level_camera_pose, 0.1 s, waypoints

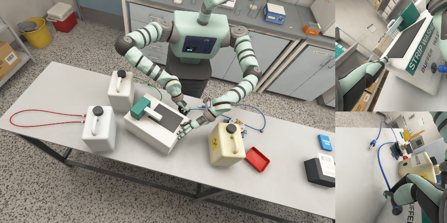R 164 810 478, -13 96 -27, 91 1 -41, 0, tips 22 42 100, 15 40 102, 5 38 53. L 195 755 361, -16 98 -10, 81 19 55, 24, tips 47 -87 62, 23 -122 79, 3 -126 89. Base. Camera 853, 9 85 52, 99 -11 0
R541703369487596473591501459000t500500500i500500500m500500500 L549689340484598490581519555024t500500500i500500500m500500500 B500500500

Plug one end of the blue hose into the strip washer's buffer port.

R541700369487596473591500458008t490481504i498516503m500499505 L548687340485598490581518556023t499500500i497504506m501497497 B500501500
